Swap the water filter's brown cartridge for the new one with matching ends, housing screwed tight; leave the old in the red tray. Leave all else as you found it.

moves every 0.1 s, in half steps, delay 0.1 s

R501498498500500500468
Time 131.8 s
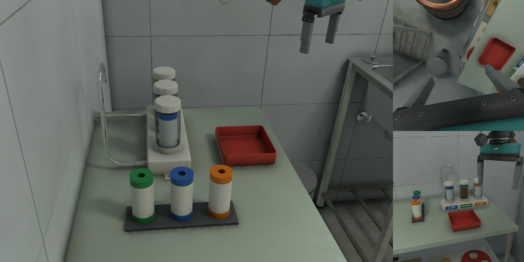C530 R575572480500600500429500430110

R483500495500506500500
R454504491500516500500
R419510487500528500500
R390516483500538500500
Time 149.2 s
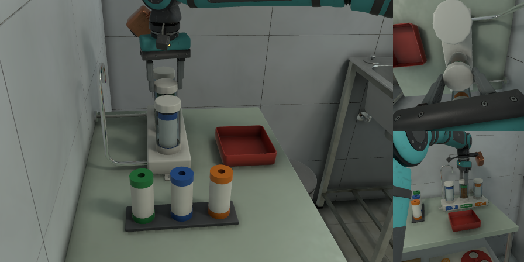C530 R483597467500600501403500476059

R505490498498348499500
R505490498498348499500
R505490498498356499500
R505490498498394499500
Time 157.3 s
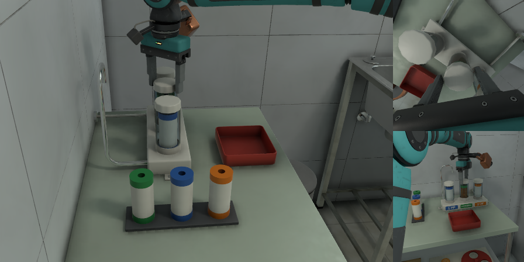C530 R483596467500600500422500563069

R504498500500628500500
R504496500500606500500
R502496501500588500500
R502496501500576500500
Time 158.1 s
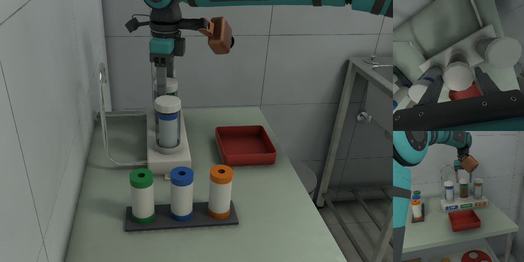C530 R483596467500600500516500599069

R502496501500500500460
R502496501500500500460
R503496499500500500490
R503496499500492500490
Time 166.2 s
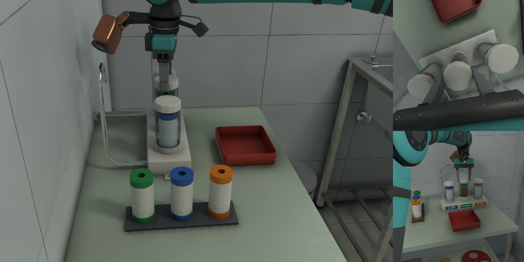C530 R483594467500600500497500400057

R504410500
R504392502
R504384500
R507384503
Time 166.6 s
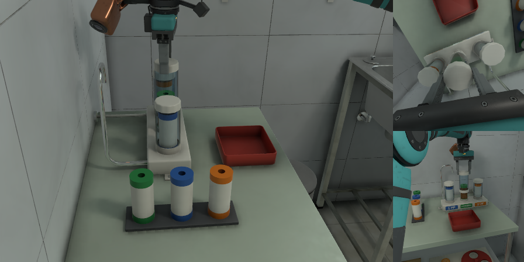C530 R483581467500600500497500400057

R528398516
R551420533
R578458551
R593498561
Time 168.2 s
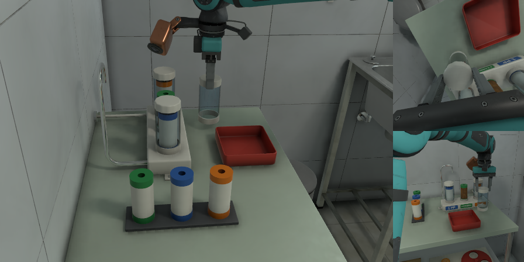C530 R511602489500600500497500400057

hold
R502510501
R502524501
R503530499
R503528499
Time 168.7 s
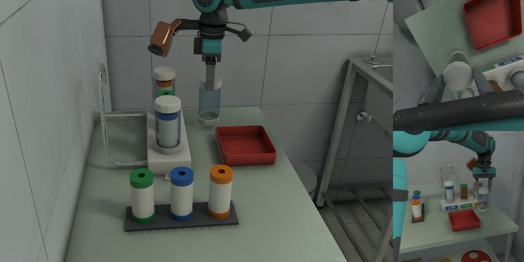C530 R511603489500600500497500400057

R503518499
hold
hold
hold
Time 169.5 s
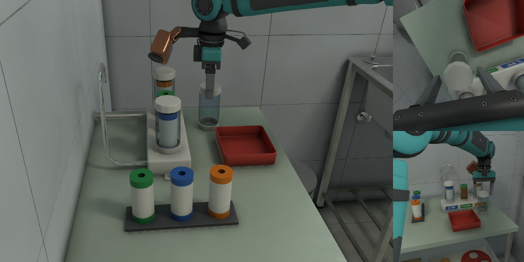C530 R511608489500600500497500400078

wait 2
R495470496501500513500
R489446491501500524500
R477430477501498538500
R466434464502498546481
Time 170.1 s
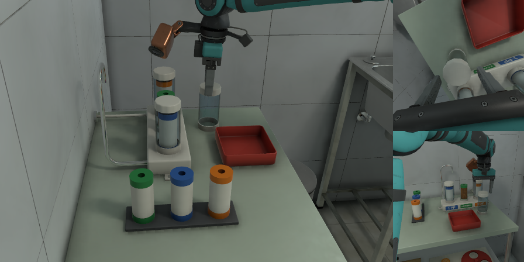C530 R510603488493600500497500400078

R452452449502498551500
R442468436501498553500
R437480428501498553500
R434486424501498553500
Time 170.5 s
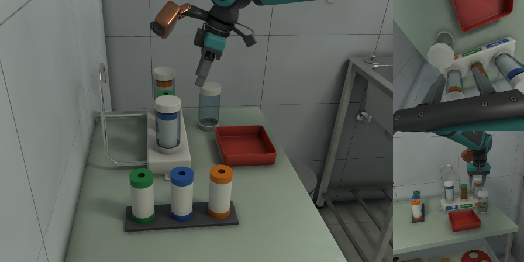C530 R502596480467594501498500400059

R438488426500498550500
R444490433501498544500
R463492454500500530500
hold
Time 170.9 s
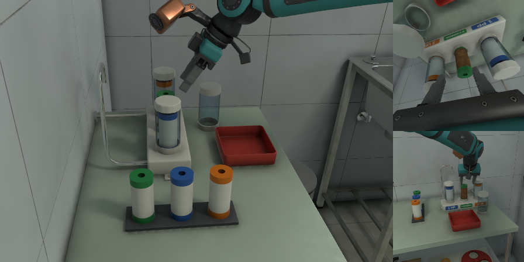C530 R492594469444583501499500400059

hold
hold
hold
R503498499
R501500498
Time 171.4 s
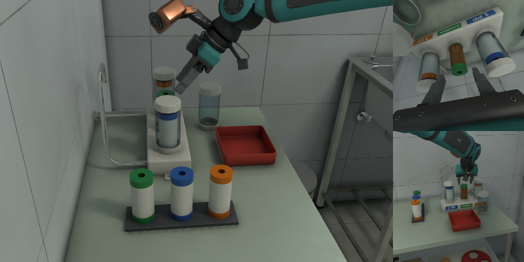C530 R490594467440580501499500400059

R489516500
R477534499
R463550500
R457558499
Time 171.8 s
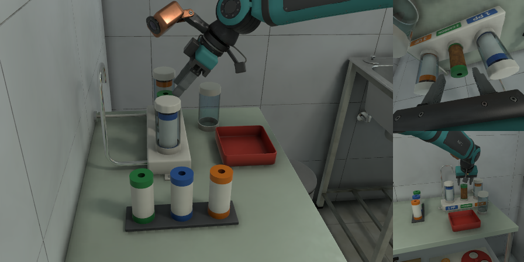C530 R488597467440580501499500400059

R457558499
R461552499
R472536499
hold
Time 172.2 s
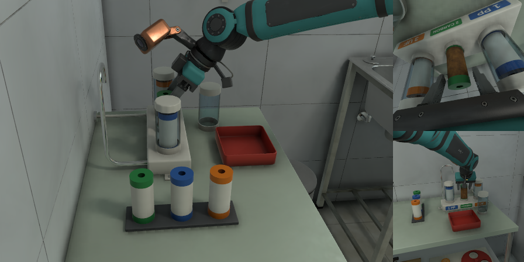C530 R481607467441580501499500400059

hold
hold
hold
R502498501499500502460
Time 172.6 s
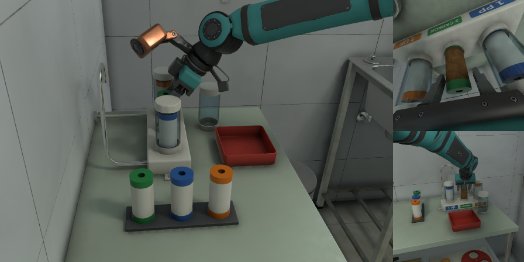C530 R480608467440580501499500400059

R503498499500500500460
R504498500500500500460
R503498499500498500490
R503498499500500500490
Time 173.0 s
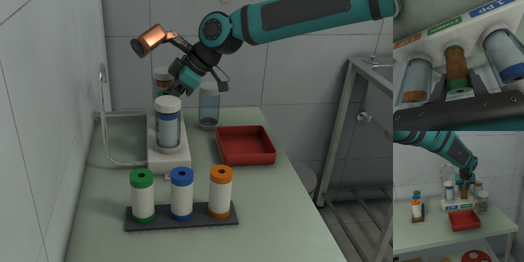C530 R480608467440580501499500400043

R503498499500500500490
hold
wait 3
R504470502
R504444500500504500500
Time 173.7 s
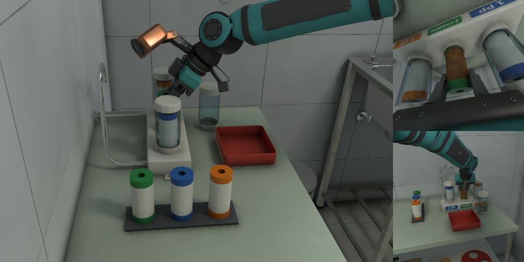C530 R480608467440580501499500400043

R517414496500506500500
R535404489500508500500
R569424481500510500500
R598452474501512503500
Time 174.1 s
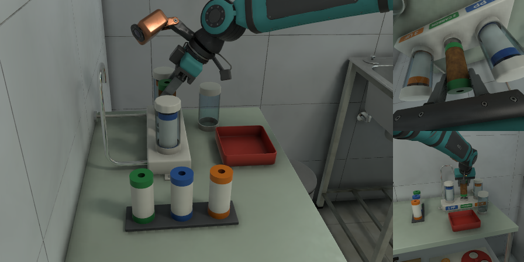C530 R481601467440580502497500400043

R618490474500512500500
R628516476500512500500
R630534481500514500500
R632544482500514500500
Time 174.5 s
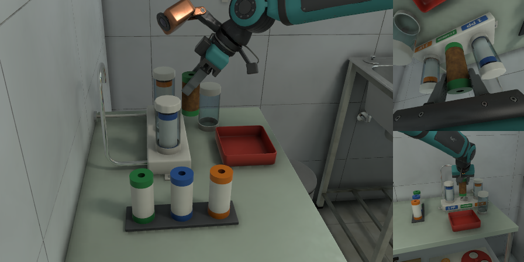C530 R498594463440580506490500400043

R631544484500514500500
R628544485501512498500
R612540487501510498500
R592532487501508498500
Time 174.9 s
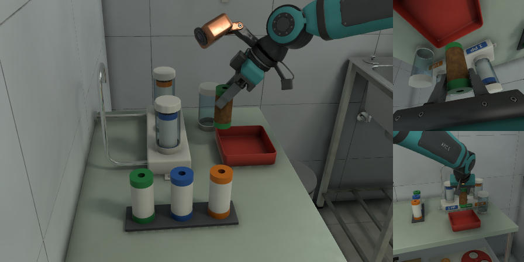C530 R515601460440579510484500401043

R560520491
R533510494
hold
hold
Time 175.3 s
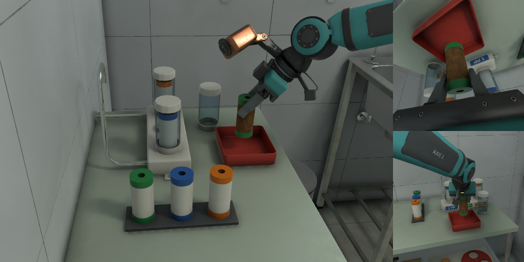C530 R529606459441580512480500402043

hold
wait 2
R503514499
R503532499
R502546501
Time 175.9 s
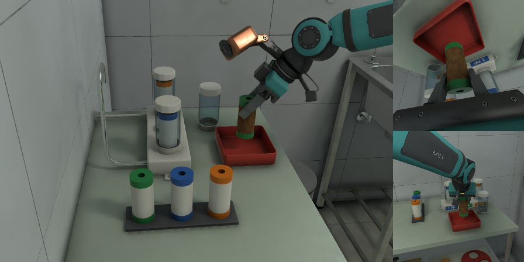C530 R530607459441580513479500402043

R502552501
R503548499
R503538499
R503524499
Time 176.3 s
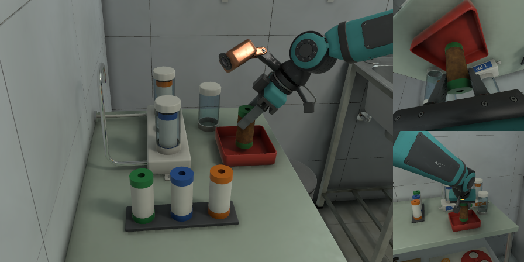C530 R530614459441580513479500402043

hold
hold
hold
R501500498500500500516
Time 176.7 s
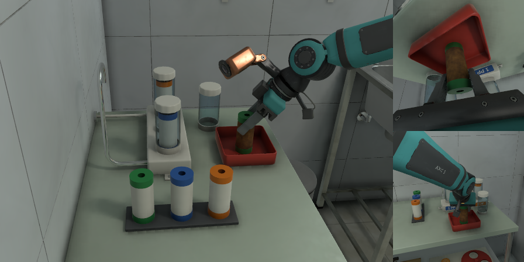C530 R530617459441580513479500402043

hold
hold
hold
hold
hold
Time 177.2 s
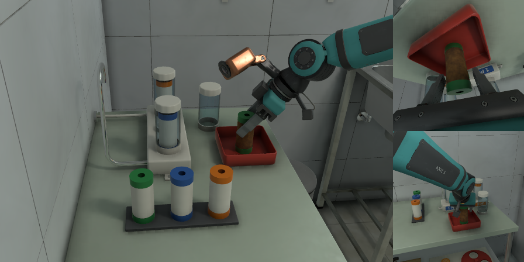C530 R530618459441580512479500402059

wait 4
R501466498
R499434497500498500500
R492398488500496500500
R485384474500494500500
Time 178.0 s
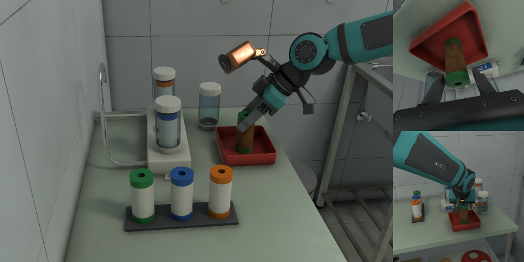C530 R529612458441580512480500402059

R465388450499492502500
R449406426499492502500
R433440402499492502500
R422470386501492503500
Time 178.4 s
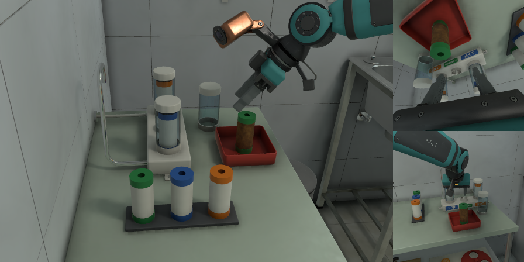C530 R524596451441580510484500401059

R416496380501492503500
R414510376499490502500
R414518376499490502500
R414522374499490502500
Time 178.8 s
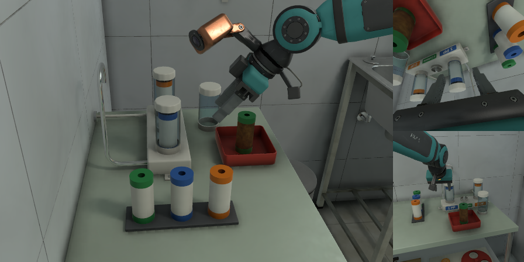C530 R511595432440579508488500401059

R414522374499492502500
R414522374499492502500
R414520374499492502500
R415522377499492502500
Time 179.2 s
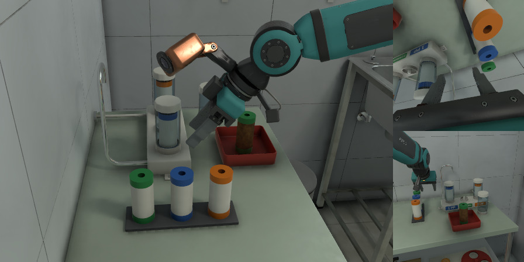C530 R497599413439579505492501400059

R425518390499492502500
R439514409
R462508440
R481502468
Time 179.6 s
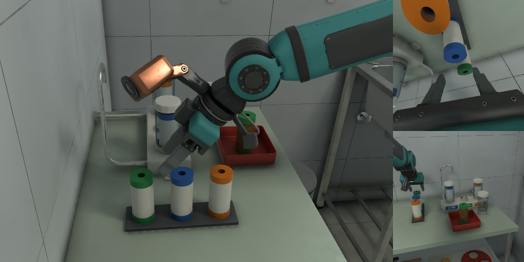C530 R485602396439579503496501400059

R494500489499498502500
hold
hold
hold
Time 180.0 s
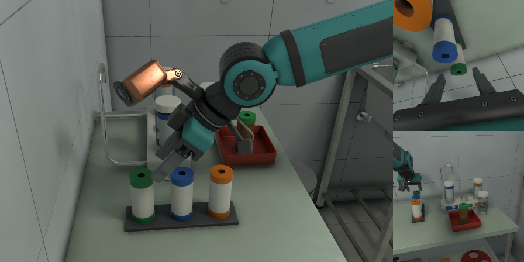C530 R483602394438579502496500400059

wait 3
R504496500
hold
hold
R488514502
R475532502
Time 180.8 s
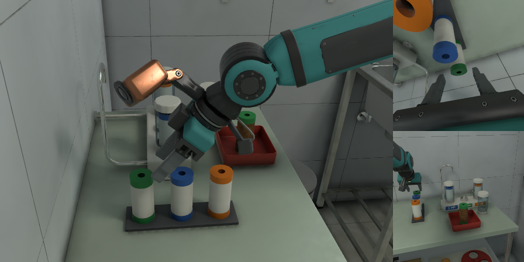C530 R484602394438579502497500400059

R462550503
R457556504
R457556504
R460552502
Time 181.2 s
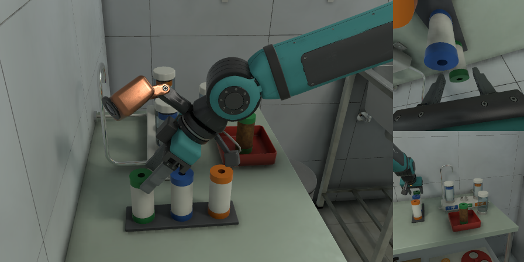C530 R478610394438579502497500400059

R473536502
hold
hold
R500498500
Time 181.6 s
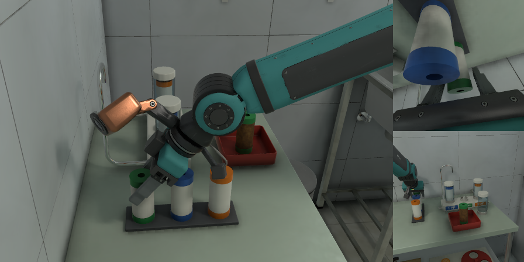C530 R473616394438579502497500400059

hold
hold
hold
R503496499500500500460
R503496499500500500460
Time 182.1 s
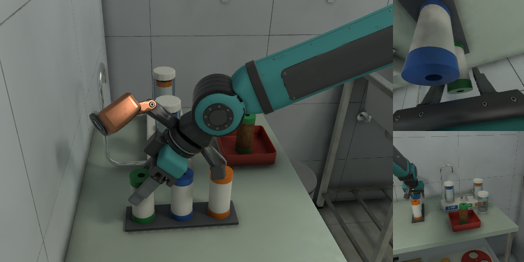C530 R473616394438579502497500400059

R503496499500500500460
R502496501500500500490
R502496501500500500490
R502496501500500500490
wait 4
R503466499
